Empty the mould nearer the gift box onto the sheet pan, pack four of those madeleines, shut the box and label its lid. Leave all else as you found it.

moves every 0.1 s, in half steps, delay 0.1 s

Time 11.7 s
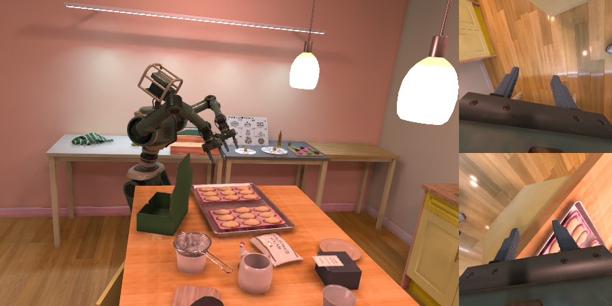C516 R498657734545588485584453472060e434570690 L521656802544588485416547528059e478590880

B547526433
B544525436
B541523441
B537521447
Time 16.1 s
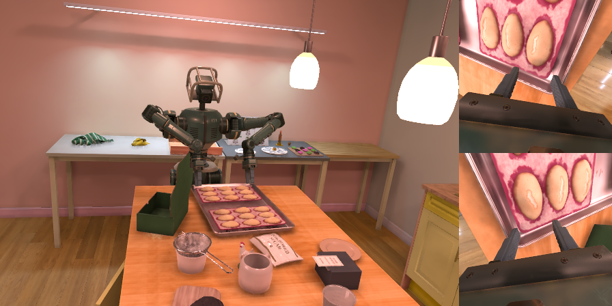C516 R472675679512591461527459413060e400589713 L542675702511591461475541588059e581595776

R507518500493500497500e495530489 L502520489492502496500
R506512488484500494500 L506510484484500494500e508520501
R504504485475500493500 L507502485475500493500e514528510
R504496488469498490500e490518497 L506494488468500493500e518528515
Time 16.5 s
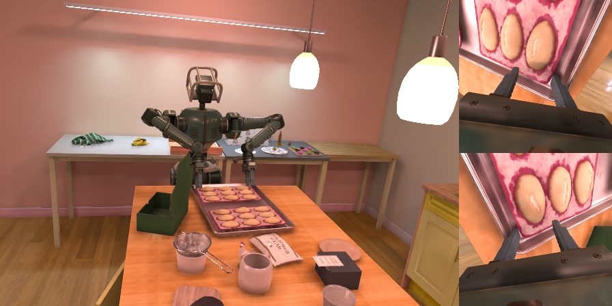C516 R474678679514588455526453416060e400594711 L542679700513589455477547585059e581598775

R504492488466500490500e483532493 L504490488464500491500
R504492488469500490487 L502490489467500491488
R501498494481500494500 L501498494479500495500
R501506504492500499475 L500506503493500497479
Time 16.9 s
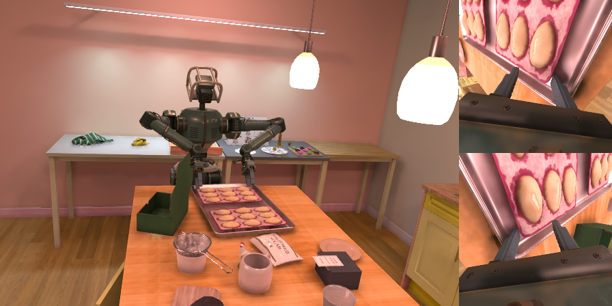C516 R474677676520574436522433429060e398598710 L543677697518574435480567571056e584604778

R499508508497500500500 L499508508
R497510510500500500481 L497510510500500500484
R496510508 L499510508
R497508510500500500484 L499508508500500500484
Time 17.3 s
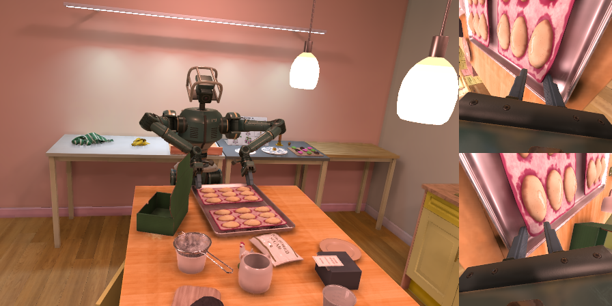C516 R474678678521572434522431431026e398600709 L543678699518572433481570569026e585606778

R497508510 L499508508
R496508508500500500486 L499508508500500500486
R497508507 L499508508
R499508506 L497508507
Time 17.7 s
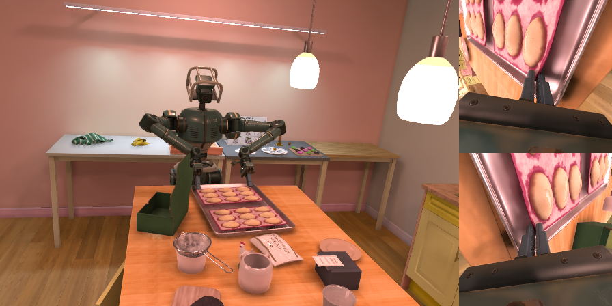C516 R473680680521572434522430431002e398601709 L542680700518572433481570569002e585607779

R499504506
R500502503
hold
hold
